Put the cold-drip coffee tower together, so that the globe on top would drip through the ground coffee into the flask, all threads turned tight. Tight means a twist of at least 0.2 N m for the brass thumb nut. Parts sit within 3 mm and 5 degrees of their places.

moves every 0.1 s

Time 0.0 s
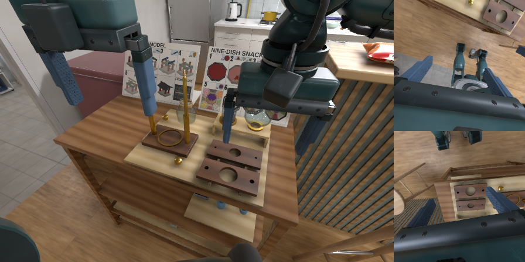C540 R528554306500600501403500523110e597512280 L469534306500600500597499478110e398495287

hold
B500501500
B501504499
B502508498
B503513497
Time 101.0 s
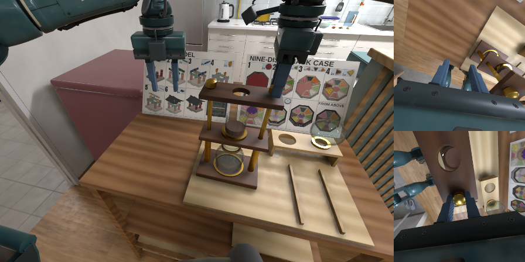C540 R544548340500600500539500592025e589506282 L479553356500600499600500501043e418514315

R499501501500560499500e495489495
R499501501500560499500
R499501502500560500500
R499501502500560500500
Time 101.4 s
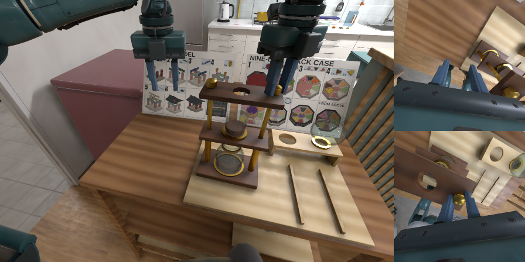C540 R544548340500600499596500528025e588501280 L479553356500600499600500501043e418514315

R499501502500560499500
R499501502500560499500e492487495
R500501502500561499500
R500501501500561499500
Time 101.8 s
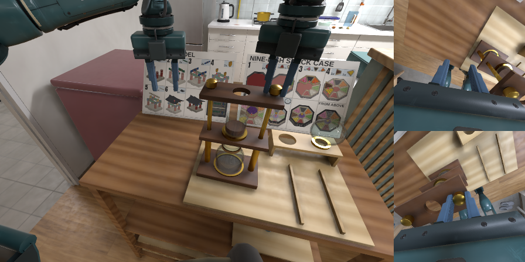C540 R544548340500600499581500442025e585497278 L479553356500600499600500501043e418514315

R500501501500560499500
R500501501500560499500
R500501501500560499500
R501501501499560499500e488488494
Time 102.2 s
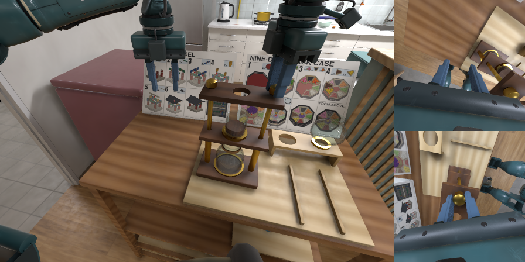C540 R543548340500600500517500401025e582493276 L479553356500600499600500501043e418514315

R501501501499560499500
R501501500499556499500
R501501500499535499500
R501501500500513500511
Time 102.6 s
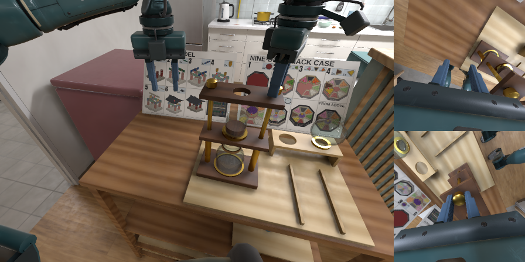C540 R544548341500600500445500417025e578488274 L479553356500600499600500501043e418514315

hold
hold
hold
R499500500500496500500
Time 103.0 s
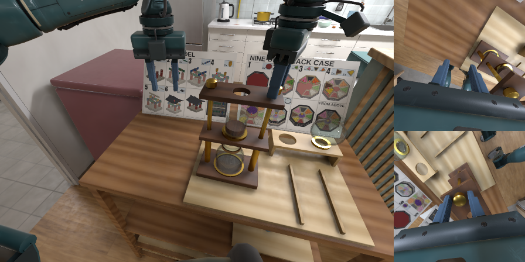C540 R544548341500600500445500417036e578488273 L479553356500600499600500501043e418514315

R499500500500475500500
R500500500500452500500
R501500500500442500500
R500500500500440500500
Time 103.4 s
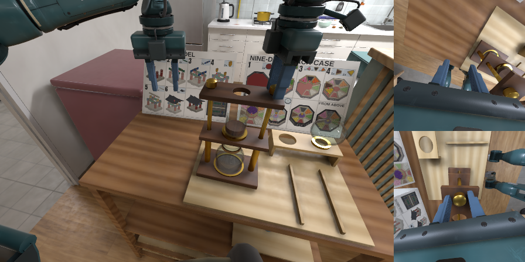C540 R544548340500600500510500401036e581492275 L479553356500600499600500501043e418514315

R500500500500440500500e507509505
R500500500500440500500
R500500500500440500500
R500501500500440500500
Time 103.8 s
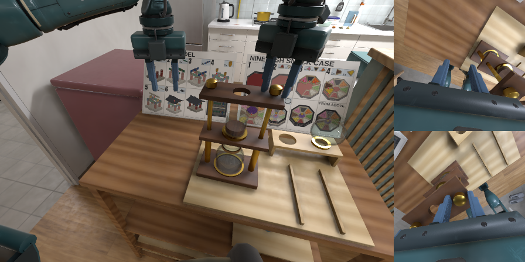C540 R544548341500600500584500446036e585496278 L479553356500600499600500501043e418514315

R500500500500440500500
R500500500500440500500e505509504
R500500500500440501500
R500500499500440501500
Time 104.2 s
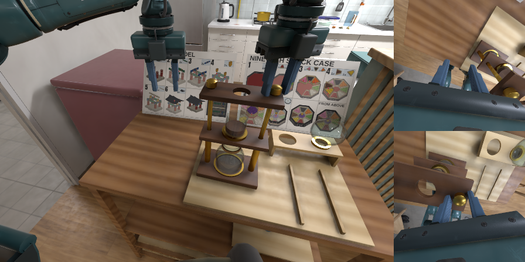C540 R544548340500600500595500532036e587501280 L479553356500600499600500501043e418514315

R500500500500440500500
R500500500500440500500e502508504
R499500500500440500500
R500500500500440500500
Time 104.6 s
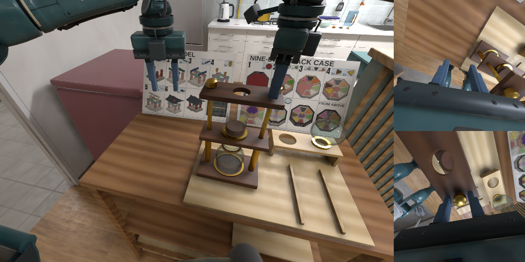C540 R544548340501600500535500594036e589505282 L479553356500600499600500501043e418514315

R500500500500440500500
R500501500500440500500e502507503
R500500500500440500500
R500500500500440500500
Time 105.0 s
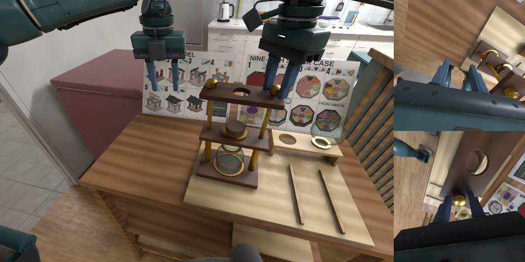C540 R544548340501600500449500586036e590508283 L479553356500600499600500501043e418514315

R500500500500440500500
R500500500499439500500e500506503
R500500500499439500500
R499500500500440500500
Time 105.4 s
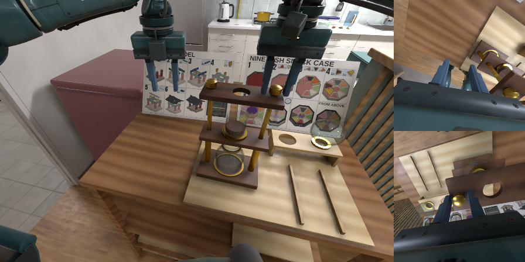C540 R544548340501600500403501524036e590512285 L479553356500600499600500501043e418514315

R500501500500440501500
R501500500500444500500
R500500501500465500500
R499500500500487500500
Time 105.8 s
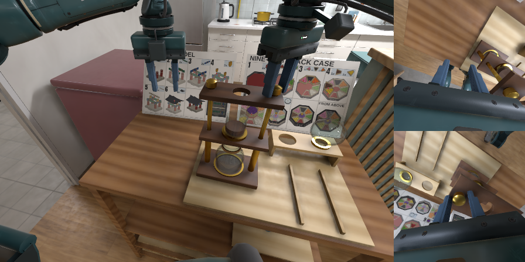C540 R544548341500600500413500451036e590515286 L479554356500600499600500501043e418514315

hold
hold
R501500500
R501500501500500500464
R501500501
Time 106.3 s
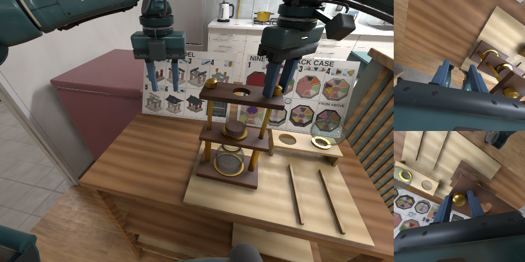C540 R544548340500600500413500450035e590515286 L479554356500600499600500501043e418514315

hold
hold
R501500500500505500500
R501500500500525499500e500494497
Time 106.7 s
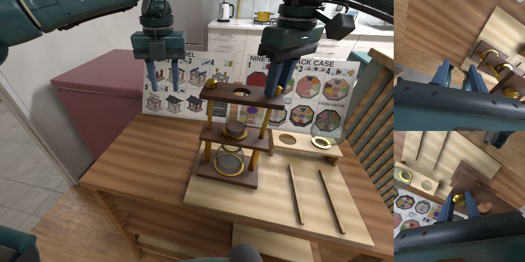C540 R544548341500600500413500451025e590515286 L479554356500600499600500501043e418514315

R501500500500547499500
R501500500500558499500
R501500500500560499500
R500500500500560499500
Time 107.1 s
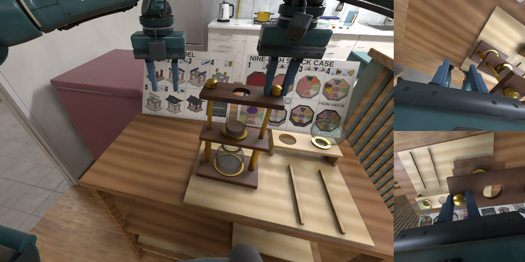C540 R544548341500600500404500528025e590512285 L479554356500600499600500501043e418514315

R500500500500560499500e498490496
R500500500500560499500
R500500500500560499500
R500500500500560500500
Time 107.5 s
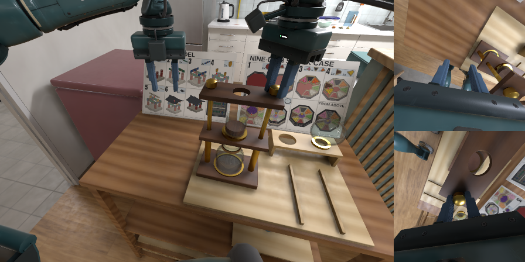C540 R544548341500600500462500592025e590509283 L479554356500600499600500501043e418514315

R500501500500561500500
R500501501500561500500e496490496
R500501501500560500500
R500501501500560500500
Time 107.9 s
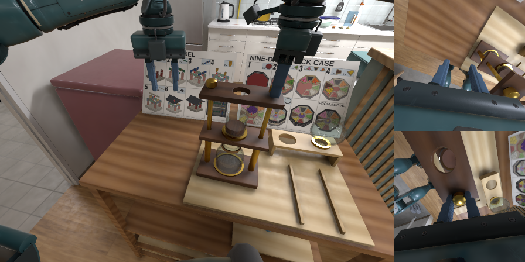C540 R544548341500600500549500587025e589505282 L479553356500600499600500501043e418514315

R500501501500560500500
R500501501500560500500
R500501501500560500500e495489496
R500501502500561500500
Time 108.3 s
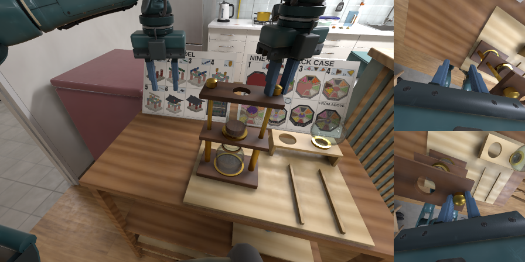C540 R544548340500600500599500517025e588501280 L479553356500600499600500501043e418514315

R500501501500561500500
R501501501500560500500
R501501501500560500500e493488495
R501501502500560500500
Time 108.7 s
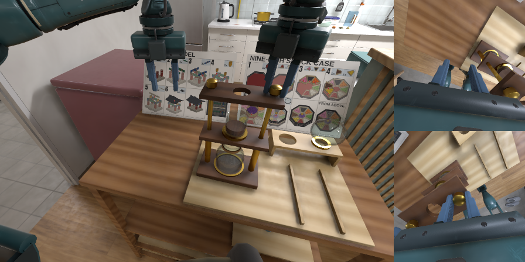C540 R544548340500600500575500433025e585496278 L479553356500600499600500501043e418514315

R501501501500560500500
R501501501500560499500
R502501501500561499500
R502501501500561499500
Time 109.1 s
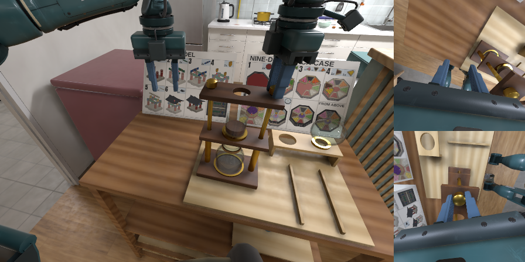C540 R544548341500600500495500400025e582492276 L479553356500600499600500501043e418514315

R502501501500556500500e488489494
R502501501500535500500
R502501501500513499511
hold
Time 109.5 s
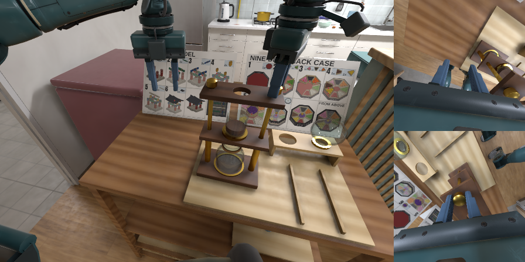C540 R544548341501600500444501417031e578489274 L479553356500600499600500501043e418514315

hold
hold
R499500499500496500500
R499500500499475500500
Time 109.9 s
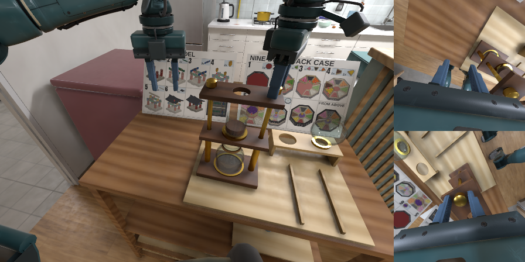C540 R544548341501600500446501416036e578489274 L479553356500600499600500501043e418514315

R500500500499452500500
R501501500500442501500
R500500500500440501500
R500500500500440500500
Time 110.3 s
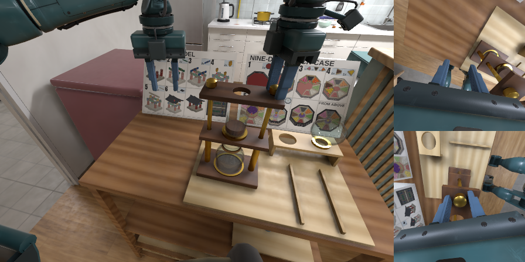C540 R544548341500600500521500402036e583494276 L479553356500600499600500501043e418514315

R500500500500440500500e507508504
R500500500500440500500
R500500500500440500500
R500501500500440500500
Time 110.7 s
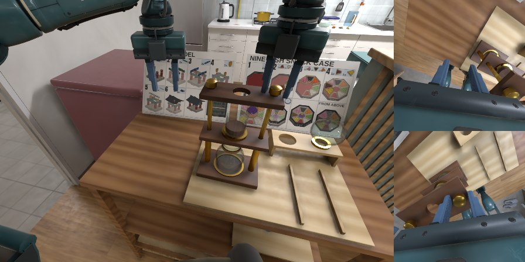C540 R544549341501600500589499455036e586498279 L479553356500600499600500501043e418514315

R500500500500440500500
R500500500500440500500
R500500500500440500500e503508503
R500500500500440500500
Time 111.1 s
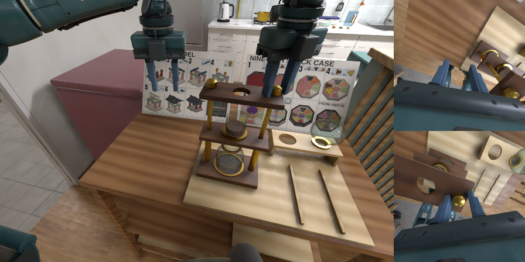C540 R544549341501600500595499532036e588503281 L479553356500600499600500501043e418514315

R500500500500440500500
R500500500499440500500
R500500500499440500500e502507504
R499500500500440501500
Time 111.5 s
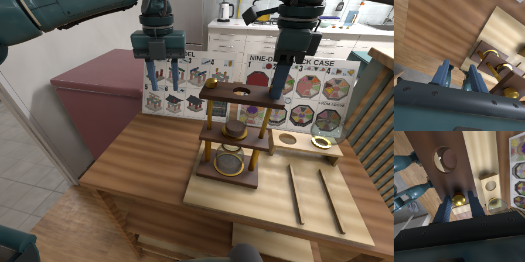C540 R544549341501600500524500597036e589506282 L479553356500600499600500501043e418514315

R500500500500440501500
R500501500500440500500
R500500500500440500500
R500500500500440500500e500505502
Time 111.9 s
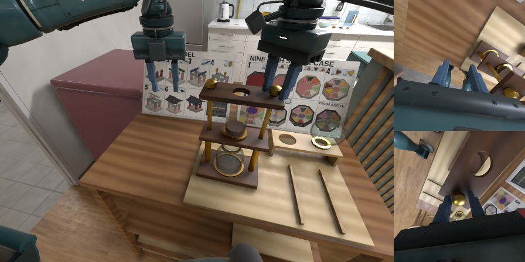C540 R544549341500600500439500579036e590511284 L479554356500600499600500501043e418514315

R500500500500440500500
R500500500500439500500
R500500500500439500500
R500500500500440500500
